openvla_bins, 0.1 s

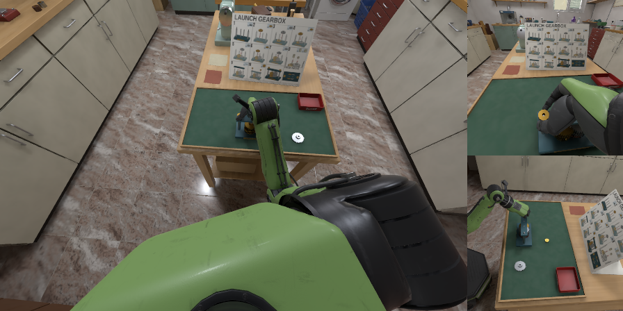R 28 -172 660, -48 24 85, 45 -76 47, 12, tips 15 29 125, 15 67 126, 6 44 74, -10 40 66. Base. Camera 639, 0 -45 -89

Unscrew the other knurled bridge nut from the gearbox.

128 129 128 128 130 124 16 128 126 129 128 130 129 128 128 128 128 128 128 128 128 128
